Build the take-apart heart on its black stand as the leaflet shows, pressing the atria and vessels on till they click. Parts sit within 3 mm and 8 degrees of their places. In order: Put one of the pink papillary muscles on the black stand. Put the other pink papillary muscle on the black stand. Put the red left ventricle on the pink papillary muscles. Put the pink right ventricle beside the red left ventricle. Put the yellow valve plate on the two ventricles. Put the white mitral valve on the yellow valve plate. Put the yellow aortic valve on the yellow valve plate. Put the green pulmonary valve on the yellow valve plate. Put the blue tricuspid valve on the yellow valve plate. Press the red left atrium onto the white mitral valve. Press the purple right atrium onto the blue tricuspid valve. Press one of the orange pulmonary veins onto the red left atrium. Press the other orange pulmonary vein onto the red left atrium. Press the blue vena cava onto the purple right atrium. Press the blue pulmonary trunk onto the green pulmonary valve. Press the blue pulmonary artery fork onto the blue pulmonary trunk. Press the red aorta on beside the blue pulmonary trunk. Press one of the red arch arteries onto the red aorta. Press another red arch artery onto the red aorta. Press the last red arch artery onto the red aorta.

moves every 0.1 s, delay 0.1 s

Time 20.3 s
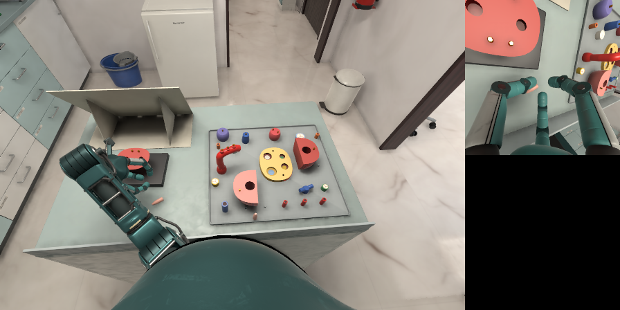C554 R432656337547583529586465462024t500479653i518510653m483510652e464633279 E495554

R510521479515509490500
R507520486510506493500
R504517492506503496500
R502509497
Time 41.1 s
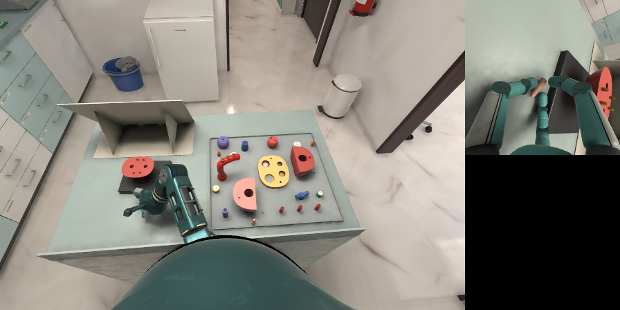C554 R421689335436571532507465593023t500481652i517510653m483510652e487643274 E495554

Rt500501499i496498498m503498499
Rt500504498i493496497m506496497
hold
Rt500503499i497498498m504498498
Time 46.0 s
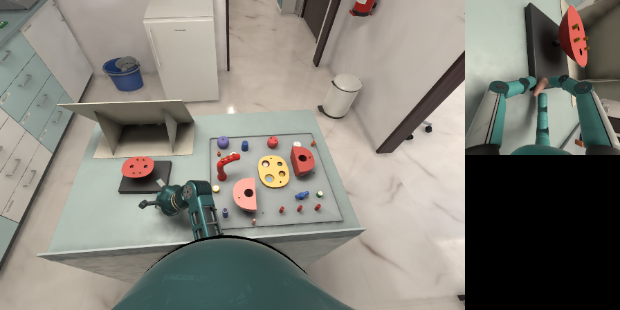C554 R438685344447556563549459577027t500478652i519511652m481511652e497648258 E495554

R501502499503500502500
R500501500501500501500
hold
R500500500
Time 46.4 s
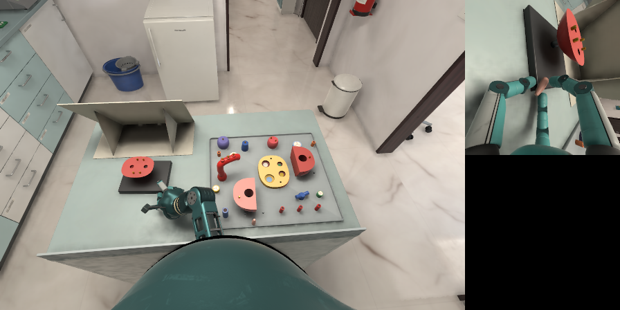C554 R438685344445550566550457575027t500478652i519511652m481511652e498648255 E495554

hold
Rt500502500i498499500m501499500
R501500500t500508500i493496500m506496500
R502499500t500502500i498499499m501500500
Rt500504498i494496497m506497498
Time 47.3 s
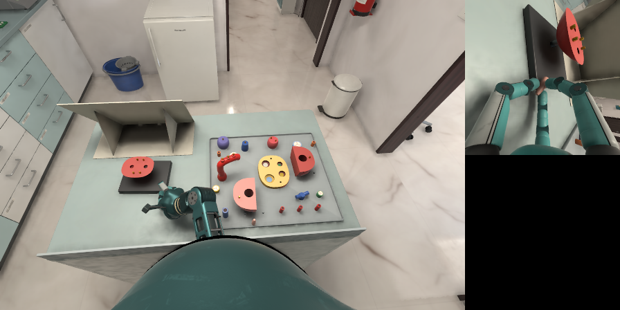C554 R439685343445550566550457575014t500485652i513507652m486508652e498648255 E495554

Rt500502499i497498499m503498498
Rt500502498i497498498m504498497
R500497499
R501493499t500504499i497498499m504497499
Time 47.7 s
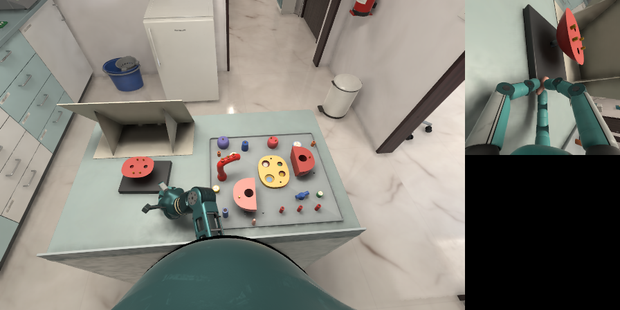C554 R439685343445550566550457575010t500486652i510506651m487507652e498648255 E495554

R502490498t500505499i497498499m505497498
R502489498t500506498i496497498m506496497
R502489498
R501490498m506496497
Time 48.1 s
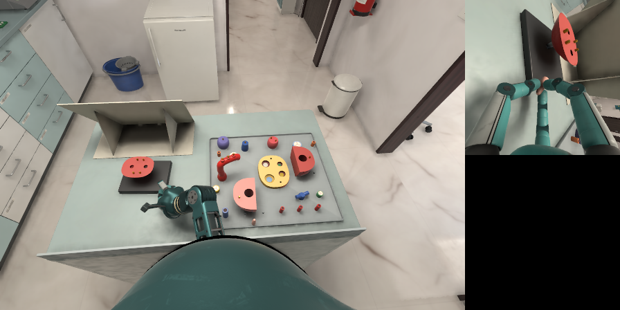C554 R439681343445550566550457575009t500487652i509505651m488507652e498648254 E495554

R501493499
hold
hold
hold
R499493500499501501500
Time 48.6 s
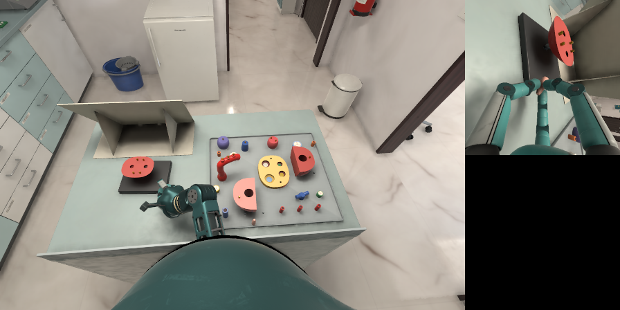C554 R440679342445550566550457575008t500487652i509505651m488507652e498648254 E495554

R498485501496502502500
R497479504490503505500
R496479507485506507500
R494480509480509509500
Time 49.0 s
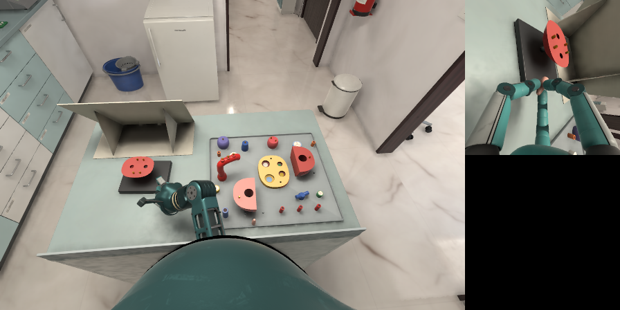C554 R439674343445553564554464576008t500487652i509505651m488507652e498648257 E495554

R492482510476511510500m506495497
R491484511472513510500t500506497i496497498m507494496
R491486512470515510500t500507497i495497498m508494496
R491488512470517509500i495497497m509493495
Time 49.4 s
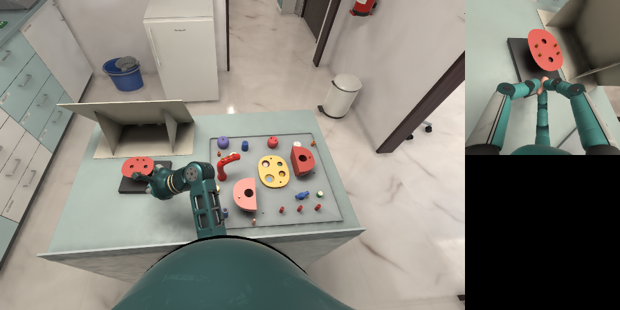C554 R436667346446563555566492575008t500487652i509505651m488507652e495646267 E495554

R491490512470518508500m509493495
R491491512470519507500i495497497m508493495
R491492512471520506500t500507496m508493495
R491494511471521504500i496497498m508493495
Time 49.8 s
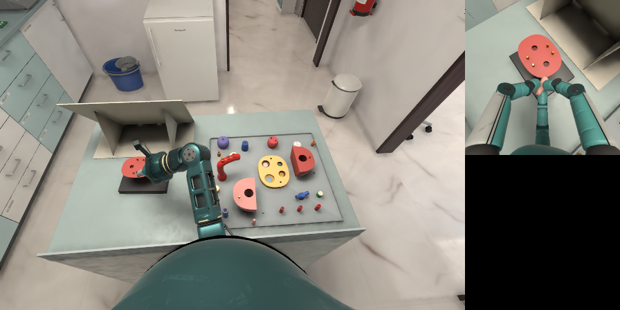C554 R432662351449579534582533546007t500487652i508505650m488507652e492642278 E495554

R490495511471521502500m508493495
R490495512472522501500m508493495
R490495512472522500500t500506498i497498499m507494496
R491497512473523498500t500505498i498499500m506494497
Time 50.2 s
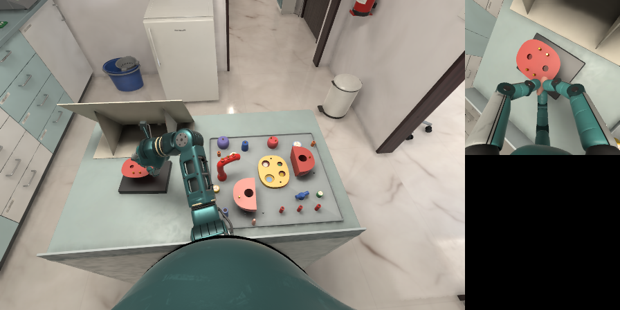C554 R428660355453587514588547502007t500487652i508505651m488507652e488637287 E495554

R491497511473523497500i499499500m505494497
R491498510475521496500t500506497i498498499m506494496
R492500510478519495500i498499499m506494496
R493503508483516495500m506494496
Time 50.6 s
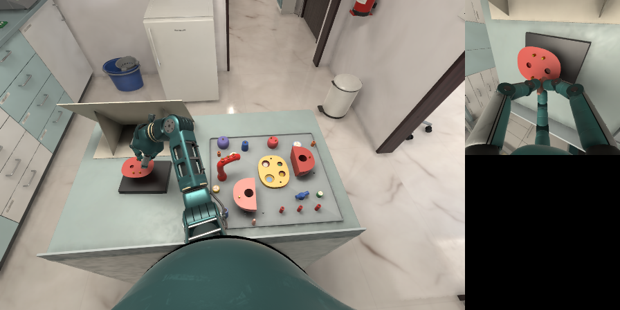C554 R425659360458591493584535458008t500487652i509505651m488507652e484630296 E495554

R495506506487513496500i498498498m507493496
R497510503493507497500i499499499m506494496
R500513501m506494496
R500510500m506494496
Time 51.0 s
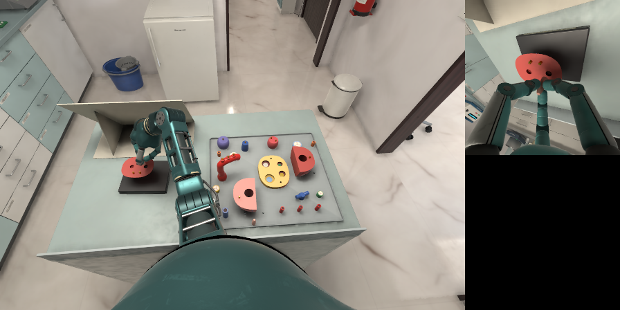C554 R422662362462590482576520438008t500487652i509505651m488507652e481626301 E495554

Rm506494496
R500500500m506494496
Rm506494496
Rm506494496
R500500500500500498500m506494496
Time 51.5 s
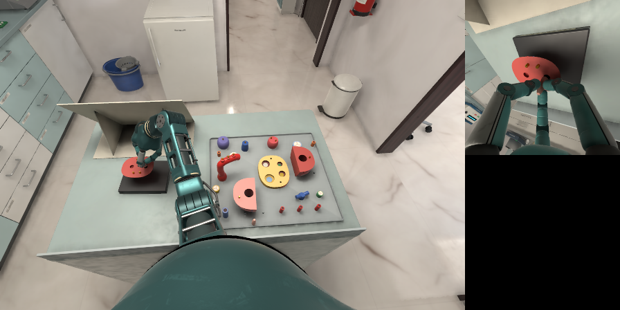C554 R422664362462591482576520438008t500487652i509505651m488507652e480626300 E495554

R500499499501500497500i499499500m506494496
R500499499502500496500m506494496
R500500499502500496500m506494496
Rm506493496
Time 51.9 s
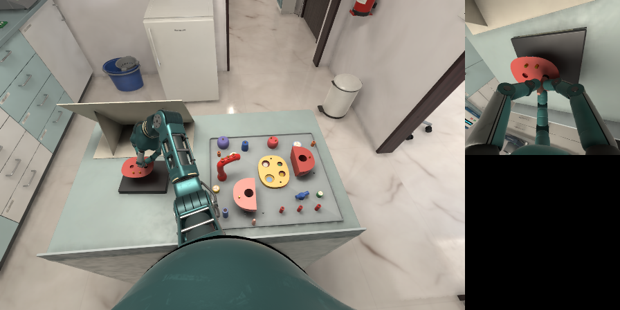C554 R423664362466593484577517438008t500487652i509505651m488507652e480626300 E495554

R500500500500500499500m506493496
Rm506493496
Rm506493496
Rm506493496
R499500500500500499500m506493496
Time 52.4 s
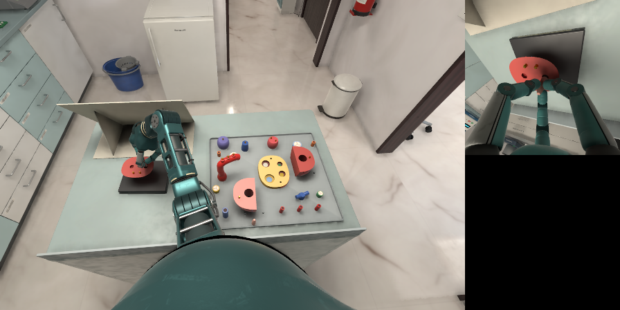C554 R423664362467593484577516438008t500487652i509505651m488507652e479626300 E495554

R499501500501500498500m506493496
R499501500m506493496
R500502500m506493496
R500502500m506493496
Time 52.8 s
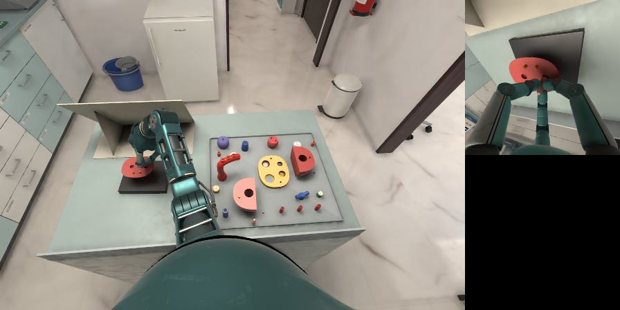C554 R422665362469594485577515438008t500487652i509505651m488507652e479626300 E495554

R500503500m506493496
R500504500m506493496
R500504500m506493496
Rm506493496
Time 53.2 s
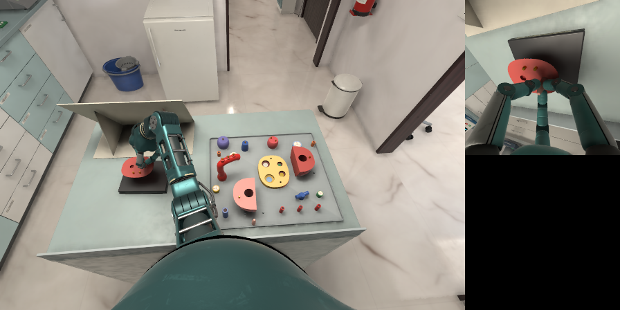C554 R422666362469594485577515438008t500487652i509505651m488507652e478626300 E495554

Rm506493496
Rm506493496
Rm506493496
Rm506493496
R500501500m506493496
R500502500m506493496
R500503500m506493496
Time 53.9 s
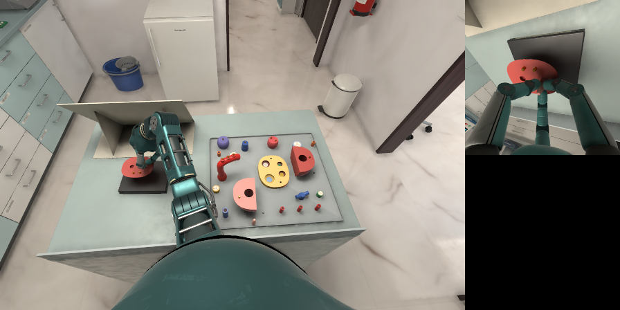C554 R422666362469594485577515438008t500487652i509505651m488507652e479626300 E495554

R500503500m506493496
Rm506493496
Rm506493496
Rm506493496
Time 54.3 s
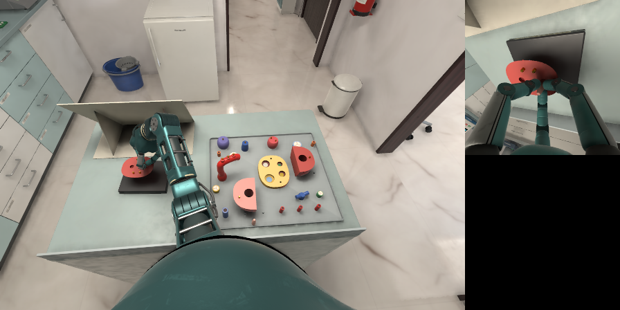C554 R422667362469594485577516438008t500487652i509505651m488507652e479626299 E495554

Rm506493496
Rt500504498i499500500m504495497
Rt500501499m501498499
Rt500499500i501500500m499500500
Rt500499500i501501500
Rt500498500i502501500m499501500
Rt500498500i503502500m498501500
